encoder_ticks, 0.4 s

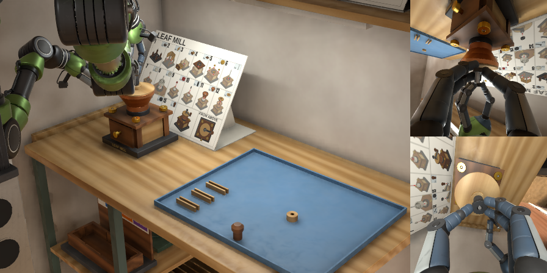R joints -49 47 65 -19 -80 -152, 556 272 235, -4 -2 -100, -95 -31 5, 18, tips 0 -18 144, 12 17 145, -12 17 146. L joints 38 -11 125 38 -62 -152, 496 326 198, 59 -57 -57, 70 71 0, 4, tips 0 12 145, 12 -8 146, -12 -10 146. Torso joints 713. Base. Camera -564 -1135 880, 64 64 -44, 70 -72 -3
1494,2583,2792,1837,1140,323,18,0,-18,144,12,17,145,-12,17,146,2478,1928,3471,2475,1347,316,4,0,12,145,12,-8,146,-12,-10,146,713,0,0,2048

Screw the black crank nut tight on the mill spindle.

1480,2607,2736,1723,1090,534,2,0,-6,139,12,7,142,-12,5,142,2478,1929,3469,2474,1348,316,0,0,6,142,12,-2,144,-12,-4,144,713,0,0,2048
